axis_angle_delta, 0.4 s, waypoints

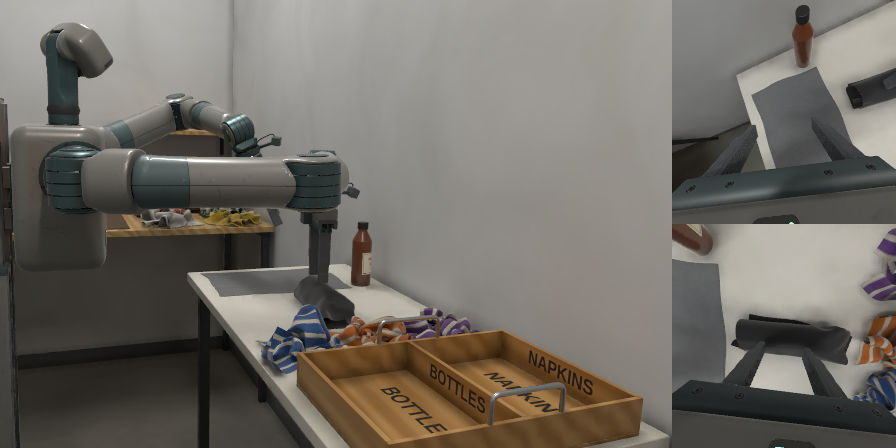R 602 -119 85, 0 0 -100, -11 -99 0, 70. L 593 184 180, 43 0 -90, -24 -97 -11, 100. Base. Camera 32 -1506 445, 40 90 -16, 92 -40 4

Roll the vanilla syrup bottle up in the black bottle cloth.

right position: -0.2 0.1 -0.8; rotation: -0.35 0.08 0.93 1.2
base: 0.0 0.0 0.0
